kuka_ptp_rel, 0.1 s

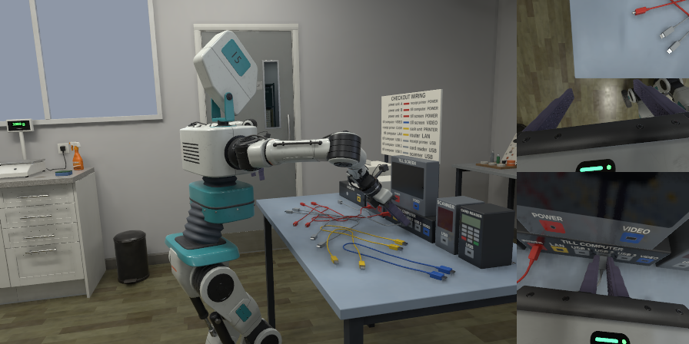R joints 102 67 -122 109 -140 55 85, 574 -413 47, 64 -24 -73, -36 -93 0, 16. L joints 120 73 -108 122 -81 90 36, 386 315 148, 10 -2 -99, -21 -98 0, 128. Torso joints 323. Base. Camera -502 -1241 444, 49 86 -15, 86 -50 -5

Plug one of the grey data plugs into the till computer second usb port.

R: PTP_REL {A1 -0.03, A2 -0.11, A3 0.05, A4 -0.21, A5 0.11, A6 -0.08, A7 -0.10}
R: GRIP(0.0)
